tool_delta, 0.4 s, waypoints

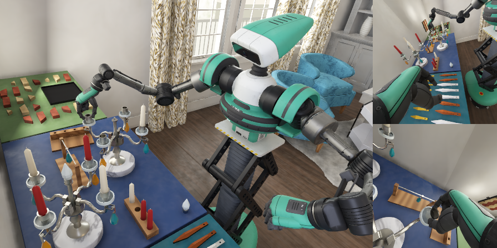R -389 626 1014, 4 100 -1, -91 3 -41, 13, tips 15 27 124, 16 66 125, 7 44 64, -9 40 57, -21 40 52. L 287 544 441, 8 96 27, 88 6 -47, 14, tips 16 -26 124, 15 -67 125, 6 -43 74, -10 -40 66, -21 -39 59. Base. Camera 891, 5 52 85, 100 -9 0

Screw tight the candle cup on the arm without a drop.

R500500501500500526487t503520495i502482493m500501498r499501499l500500500 L500500500500500500499t500500500i500500500m500500500r500500500l500500499 B500500500
